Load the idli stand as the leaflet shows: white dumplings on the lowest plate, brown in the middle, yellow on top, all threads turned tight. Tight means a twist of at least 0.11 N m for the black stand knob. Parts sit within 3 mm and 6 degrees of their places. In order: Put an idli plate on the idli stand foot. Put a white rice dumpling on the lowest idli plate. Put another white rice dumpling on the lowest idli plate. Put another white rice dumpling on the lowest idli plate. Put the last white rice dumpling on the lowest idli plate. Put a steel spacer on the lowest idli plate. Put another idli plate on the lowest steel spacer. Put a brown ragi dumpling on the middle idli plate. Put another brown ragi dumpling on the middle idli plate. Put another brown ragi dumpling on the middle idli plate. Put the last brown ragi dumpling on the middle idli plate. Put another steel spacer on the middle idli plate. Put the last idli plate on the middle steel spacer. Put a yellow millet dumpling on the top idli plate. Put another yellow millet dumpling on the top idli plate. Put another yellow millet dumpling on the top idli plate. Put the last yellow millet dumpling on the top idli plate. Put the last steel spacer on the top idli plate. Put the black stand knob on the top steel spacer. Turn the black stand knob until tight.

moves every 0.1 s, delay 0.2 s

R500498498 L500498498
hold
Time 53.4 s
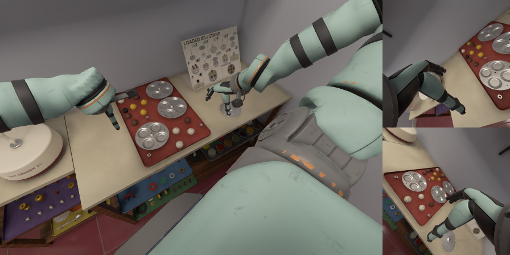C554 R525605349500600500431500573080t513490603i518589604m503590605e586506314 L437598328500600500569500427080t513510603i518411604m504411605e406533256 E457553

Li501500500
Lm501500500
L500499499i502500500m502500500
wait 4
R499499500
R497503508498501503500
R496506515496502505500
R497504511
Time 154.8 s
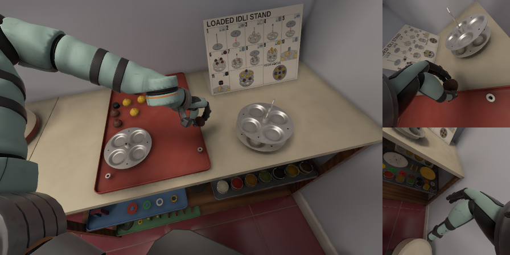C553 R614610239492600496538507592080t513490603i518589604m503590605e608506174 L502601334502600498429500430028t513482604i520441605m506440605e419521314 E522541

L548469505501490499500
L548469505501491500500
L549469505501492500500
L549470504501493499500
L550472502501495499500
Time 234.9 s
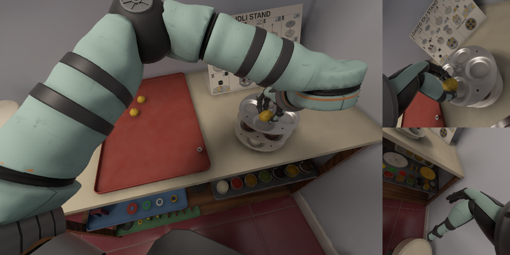C553 R613610239492600496538507592080t513490603i518589604m503590605e607506174 L546589323500600500523500403028t512481604i520440606m505440605e480526312 E522541

L498505499t500498500i500501500m500501500
Lt500501500i500499500m500499500
Lt500501500i500498500m500499500
Lt500502500i500498500m500498500
Li500498500m500498500
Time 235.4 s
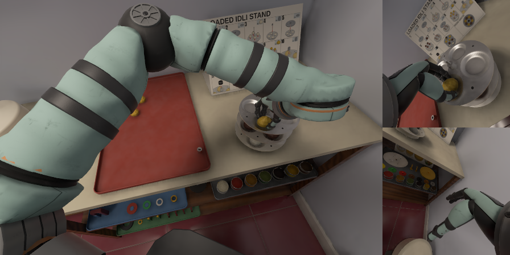C553 R613609239492600496538507592080t513490603i518589604m503590605e607506174 L546593323500600500523500403030t512482604i520439606m505439605e480528312 E522541

hold
hold
Lt500502500i500498500m500498500
L499496499i500497500
L499495499
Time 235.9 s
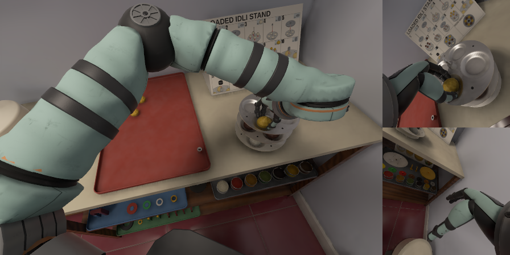C553 R613610239492600496538507592080t513490603i518589604m503590605e607506174 L546593323500600500523500403035t512484604i520437606m505437605e480528312 E522541

L499494500t500502500i500496500m500498500
L499493500t501502500i500498500
hold
L498497499
Lt500501500
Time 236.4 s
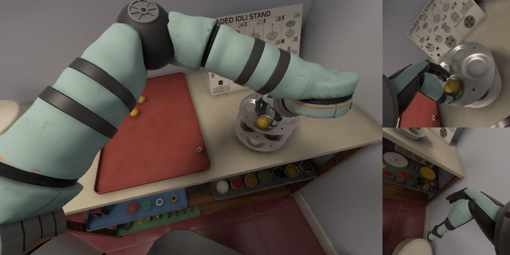C553 R613609239492600496538507592080t513490603i518589604m503590605e607506174 L546591324500600500523500403041t512487604i520433606m505434606e480526312 E522541

hold
L499497499
L498487500
L495478502t500503500i500498499m501497499
L480482510
L463491519500502500500m500498500
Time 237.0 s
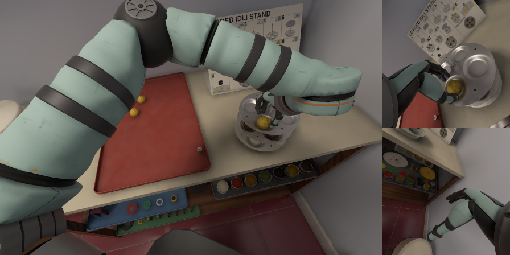C553 R613610239492600496538507592080t513490603i518589604m503590605e607506174 L546589324500600500523500403042t513488604i520433606m505434606e479524312 E522541

L453501525500503500500i500499500e456501517
L449508528500502501500e451506516
L448511529500502501500e449509513
L448512528500502500500e450508508
L448513527500502500500e449508504
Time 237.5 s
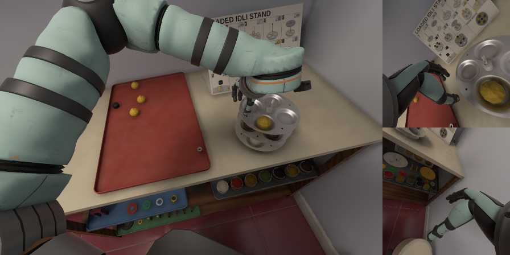C553 R613609239492600496538507592080t513490603i518589604m503590605e607506174 L524587336500600500520500402047t513490604i520431605m505431605e453523319 E522541

L448512528500503500500e450509500
L448512528500503501500e451511497
L448511529500502501500
L448511528500502500500
L448509528501502500500
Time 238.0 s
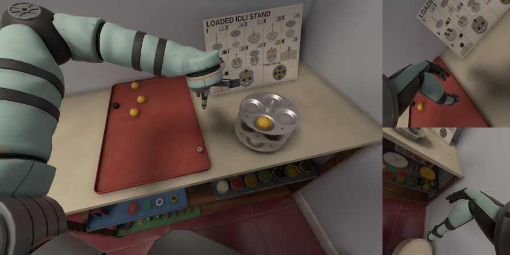C553 R614609238492600496538507592080t513490603i518589604m503590605e607506174 L496594352500600500514500401047t513490604i520431605m505431605e425527319 E522541

L448509528501503500500
L448509528500503500500
L447509529500502500500
L448509529501502500500
L448509529501502500500
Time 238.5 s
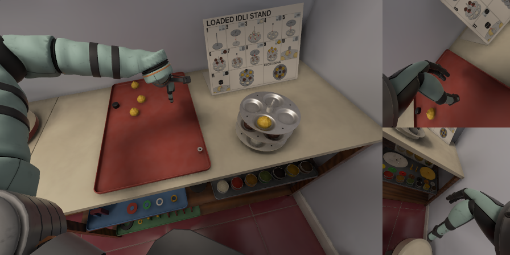C553 R614609238492600496538507592080t513490603i518589604m503590605e607506174 L467600368500600499509499400047t513490604i520431605m505431605e405531310 E522541

L448509528500503500500
L450511527
L454513524501502500500
L466518518
L480520511501501500500
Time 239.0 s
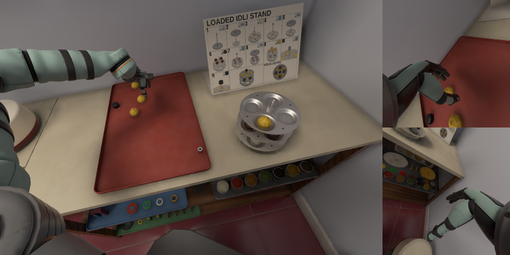C553 R614609238492600496538507592080t513490603i518589604m503590605e608506174 L439607384500600499505499400047t513490604i520431605m505431605e397536305 E522541

L491513505
hold
hold
hold
hold
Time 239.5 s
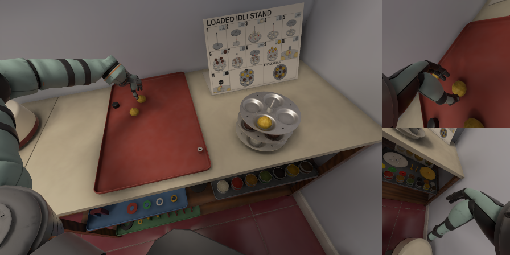C553 R614609238492600496538507592080t513490603i518589604m503590605e608506173 L431614388500600500503500400047t513490604i520431605m505431605e397539306 E522541

hold
L501499499
L502499498
hold
L500498499
hold
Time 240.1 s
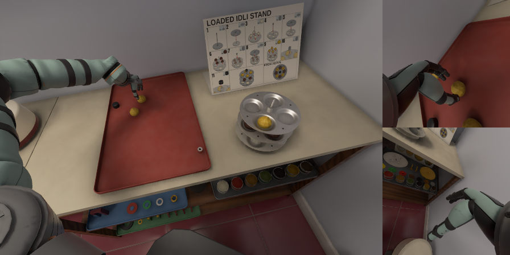C553 R614609238492600496538507592080t513490603i518589604m503590605e608506174 L432614388500600500503500400047t513490604i520431605m505431605e397539306 E522541

hold
L500509499
L500518500t500497500i500503500m500503500
L500519500t500491500i500509500m500508500
L500514499t500488500i500512500m500512500
L499507499t500489500i500512500m500512500
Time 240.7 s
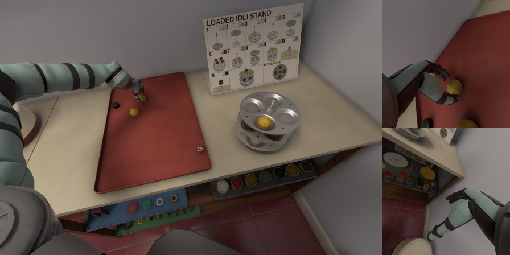C553 R614609238492600496538507592080t513490603i518589604m503590605e608506174 L432620388500600500503500400041t513488604i520434605m505434605e399542308 E522541

Lt501500500i499500500m500500499
Lt501495499i499500499m500500498
Lt501493498m500500498
Lt500492499i500503500m500504500
L500499499i500504500m500504500
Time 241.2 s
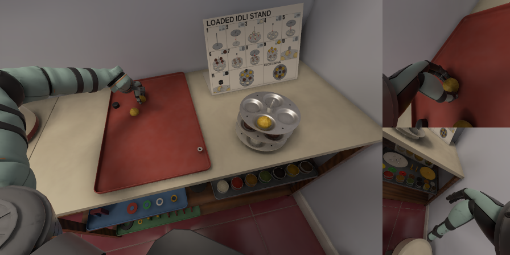C553 R614609239492600496538507592080t513490603i518589604m503590605e608506174 L432623388500600500503500400033t513484604i520438605m505438605e399543308 E522541

hold
hold
L500488499
L502477498e500487499
L514470494500503500500
L528469488500507500500
